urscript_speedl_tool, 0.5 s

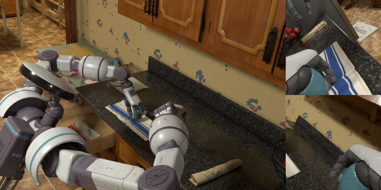R 209 878 1336, 17 94 31, 45 -35 82, 40, tips 21 28 153, 30 88 155, 6 88 155. L 8 1025 1643, 11 99 6, -61 2 79, 34, tips 21 -28 153, 29 -87 155, 6 -78 155. Base. Camera 1957, 3 47 88, 100 -6 0

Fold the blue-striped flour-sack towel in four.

speedl(in_tool([0.000, 0.000, 0.000, 0.00, 0.00, 0.00]), a=5) # right
rq_move(169) # right
set_thumb([0.000, 0.000, 0.000]) # right
set_index([0.000, 0.000, 0.000]) # right
set_middle([0.000, 0.000, 0.000]) # right
speedl(in_tool([0.000, 0.000, -0.001, 0.00, 0.00, 0.00]), a=5) # left
rq_move(226) # left
set_thumb([0.001, -0.014, 0.000]) # left
set_index([0.002, 0.016, 0.000]) # left
set_middle([0.000, 0.016, 0.001]) # left
set_base([0.000, 0.000, 0.000])
